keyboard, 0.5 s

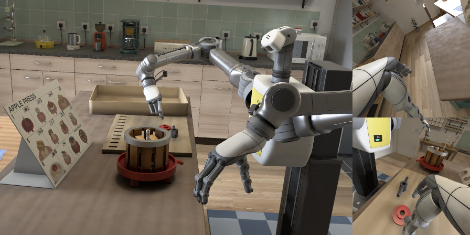R -33 541 1692, 35 93 1, 5 0 -100, 33, tips 14 16 125, 16 85 126, 7 47 80, -11 44 71. L 131 413 772, 0 100 0, 92 0 38, 104, tips 9 10 133, 25 -112 135, 6 -113 135, -11 -113 131. Camera 625, 2 31 95, 100 -6 0

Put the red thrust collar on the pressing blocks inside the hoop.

R> f10 w1
